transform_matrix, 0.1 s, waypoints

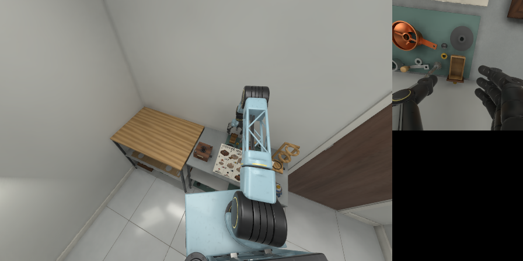R 817 -263 173, 1 -4 -100, 43 90 -3, 90, tips 0 -58 176, 30 55 178, 0 55 178, -30 55 178. Base. Camera 17 197 1186, 64 -5 -77, -8 -100 0
matrix: -0.905 0.426 0.006 0.817 0.425 0.904 -0.039 -0.263 -0.022 -0.033 -0.999 0.173; gripper: 0.090; thumb: 0.000 -0.058 0.176; index: 0.030 0.055 0.178; middle: 0.000 0.055 0.178; ring: -0.030 0.055 0.178
base: 0.000 0.000 0.000

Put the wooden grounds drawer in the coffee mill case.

matrix: -0.885 0.465 0.020 0.839 0.464 0.884 -0.050 -0.257 -0.041 -0.035 -0.999 0.107; gripper: 0.089; thumb: 0.000 -0.057 0.175
base: 0.000 0.000 -0.001
